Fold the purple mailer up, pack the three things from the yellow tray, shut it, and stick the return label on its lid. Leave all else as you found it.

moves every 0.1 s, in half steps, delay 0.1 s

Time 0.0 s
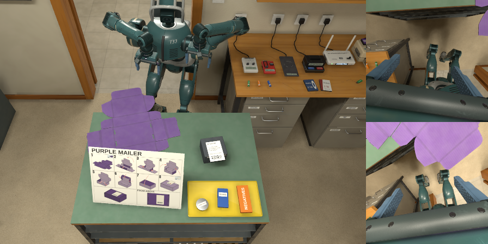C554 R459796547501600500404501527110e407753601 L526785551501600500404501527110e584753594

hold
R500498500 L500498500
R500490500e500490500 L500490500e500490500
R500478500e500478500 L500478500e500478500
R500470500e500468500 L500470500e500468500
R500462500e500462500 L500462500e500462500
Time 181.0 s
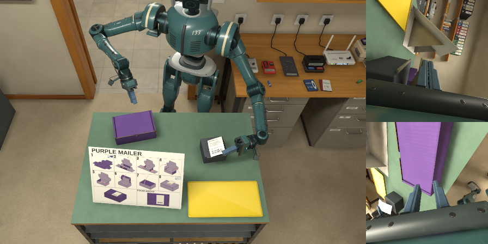C554 R441815507525584451453554569027e386771597 L556818432409509460492400497000e608807527

hold
hold
hold
R502498499498488508500 L461500516
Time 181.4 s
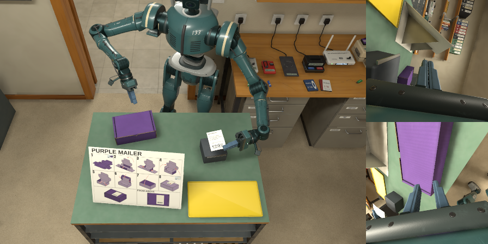C554 R441815507525584451453554569027e386771597 L556811433409509461492400497000e611806528

R502494499496478516500 L422500532
R502494499495474519500 L406502541503500501500
R504494500495474519500 L408502540e493516520
R504494500495474519500 L408504540
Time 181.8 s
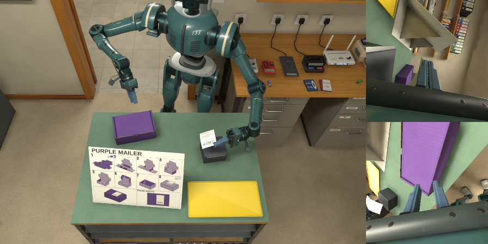C554 R441814507523585452439551561027e386770595 L542811438409509460492400496000e609810532

R502494499497474518500 L409502539500498500500
R502496499497472518500 L408502540
R503494498495472519500 L409502539
R504494500495474519500 L408502538
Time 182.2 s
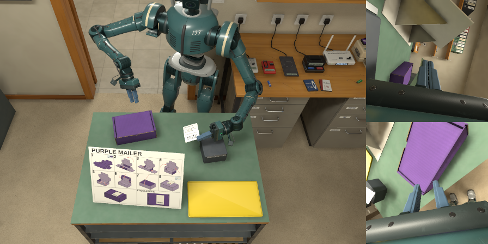C554 R441813506521586454421543545027e387769593 L522811447409509459492400496000e607813534

R503494498495474519500 L409502539
R502494499495474519500 L409502539
R502494499495474519500 L409502539
R503494498497474518500 L408502538
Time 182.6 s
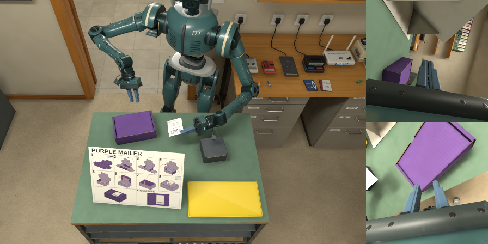C554 R442812506517587455409532526027e387768591 L502812455409508459492400497000e601815532

R503494498497474518500 L409500539
R502494499495474519500 L409500539
R502494499495474519500 L408500538
R502492499494474517500 L408502538
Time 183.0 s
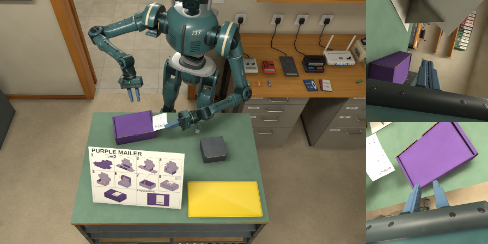C554 R443810506514588455402519506027e387767588 L482812463409508460493400497000e590819531

R503492498494474517500 L408502538501498497500
R503494498495474519500 L409502539
R503496498497474518500 L416500535500498500500
R502496499497484511500 L449502521
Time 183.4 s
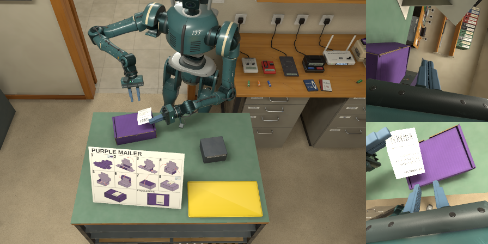C554 R443809505511588454401505485027e387766587 L462812472409509459492400496000e568826538

Re499490498 L483500507
R500500500500500500500
hold
R499502498 L499504498
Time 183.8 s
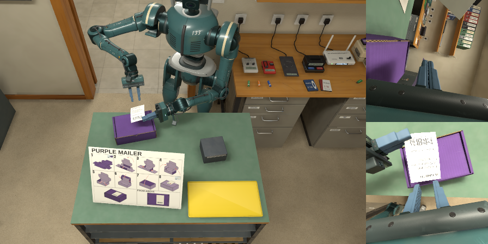C554 R444808505510588454402500478027e387765586 L455812475410509458492400496000e561827541

R500518488 L500528496
R503534477 L502550492500498500500
R504542472500498500500 L502554492
R503544473 L500542496
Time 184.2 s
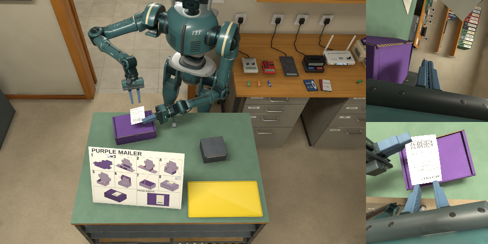C554 R444812503510588454402500478027e388767584 L455818474410509458492400496000e563826540

R503542473 L501532497
R504542475 L500528500
R502542483 L500516500
R499542491
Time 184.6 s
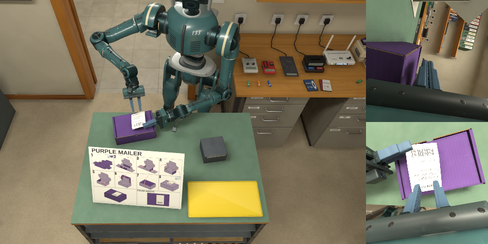C554 R444822497511588454403500477027e391771580 L455826474410509458492400496000e566826538

R500534496
R502524499
R502518499
R500518500
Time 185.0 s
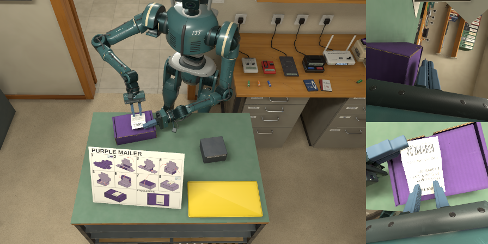C554 R445829495510588454403500477026e392775579 L455826474410509458492400496000e567826538

R499516503
hold
L500498496
hold
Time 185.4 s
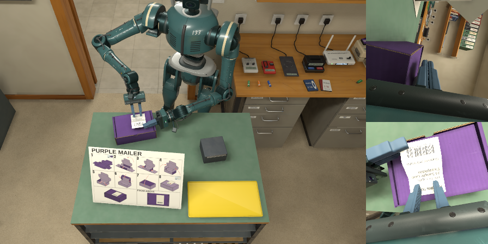C554 R445829495511588453403500477026e392775580 L455826474410509458492400496000e567826538

L500496496501498502510
R499516503 L500492496
L500488496500498500519
L499492498
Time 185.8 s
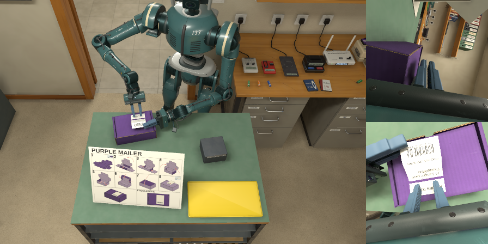C554 R445829495511588453403500477026e392775580 L455825474410509458492400496010e566826538

L502494496500500500500
L506496483
L514496469
L529480474
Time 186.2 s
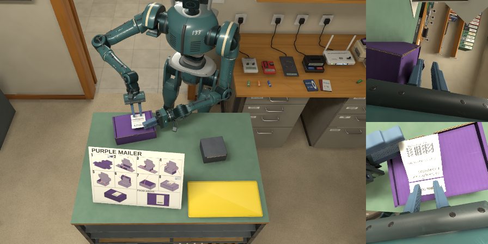C554 R445829495511588453403500477026e392775580 L456824472410509458492400496019e566826537

L542460492
L553440515501500497500
L560430532503500494500
L564430541506500490500
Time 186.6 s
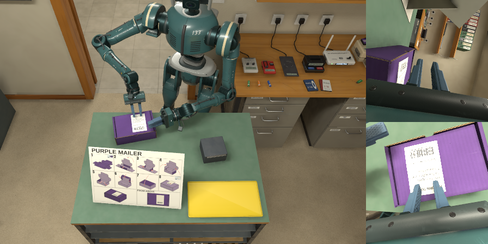C554 R445829495511588453403500477026e392775580 L464816470410510458491400496019e571826538

L559436542505500488500
L536460525
L511486507501500497500
L497500499
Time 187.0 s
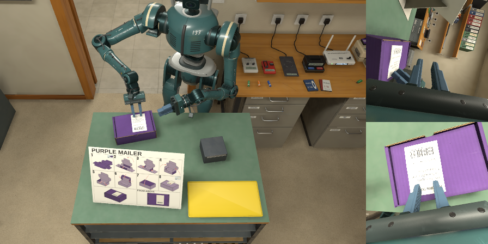C554 R445829495511588453403500477026e392775580 L476802478411517457485401493019e576827544

hold
hold
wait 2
L496500498
hold
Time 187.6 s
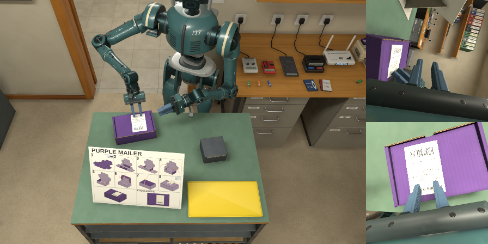C554 R445829495511588453403500477026e392775580 L476802478411517458484402493019e575827544

hold
hold
R499504498
R500492493
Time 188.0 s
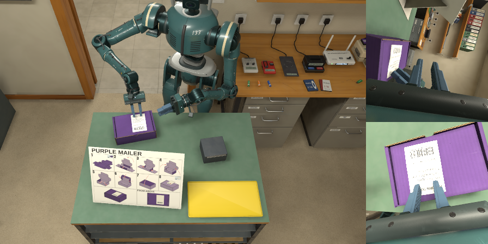C554 R445829495511588453403500477026e392775580 L476802478411517458484401493019e575827543

R504490484
R505496481
R504508484
R501518490
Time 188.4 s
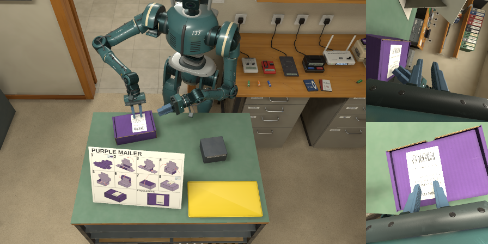C554 R446829492511588454403500477027e393776576 L476802478411517458484402493019e575827543

R501516497
R500510500
R500502496
R501492490
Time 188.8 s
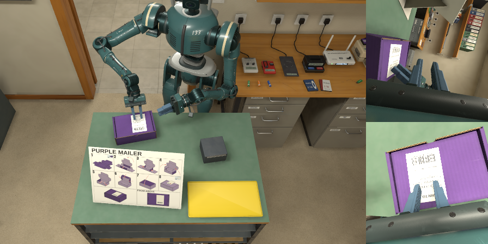C554 R446830491511588454403500477027e394776576 L476802478411517458484401493019e575827543

R504490484e504488484
R505496481e508492482
R503510485
R502520492
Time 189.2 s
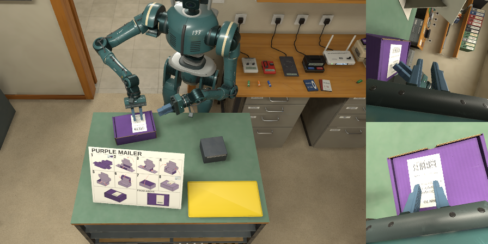C554 R446829488510588454403500477027e395775573 L476802478411517458484402493019e575827543

R501516497
R500510500
R500500496
R501492490
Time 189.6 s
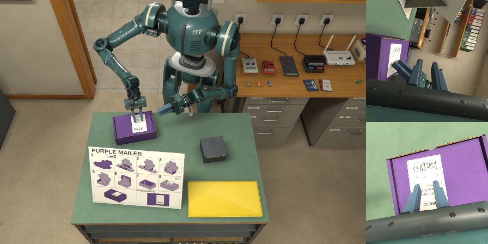C554 R447830487511588454403500477027e396776572 L476802478411517458484401493019e575827543

R504490484
R506496483
R504510484
R501518490
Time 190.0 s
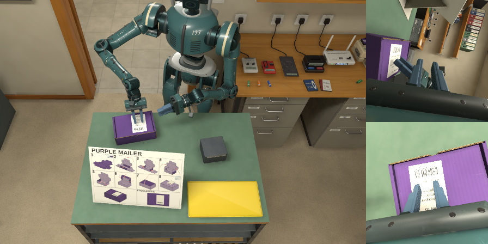C554 R447829483511588454403500477027e397775569 L476802478411517458484402493019e575827543

R501516497
R499510498
R501500495
R503492489
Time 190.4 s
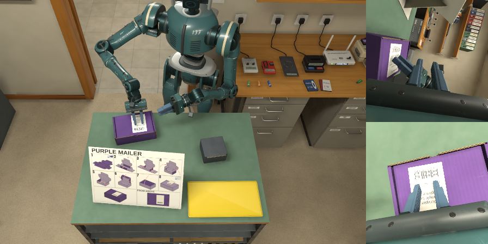C554 R448830483511588454403500477027e398776569 L476802478411517458484401493019e575827543

R503490482
R503496482
R503508485
R501518490
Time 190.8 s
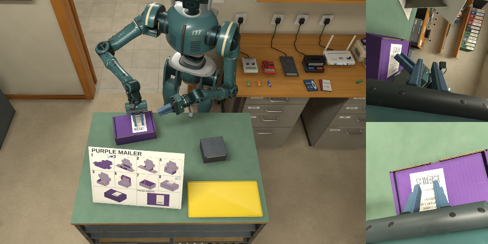C554 R449829479511588454403500477027e399776566 L476802478411517458484402493019e575827543

R501516497
R502508499
R502500496
R504492491
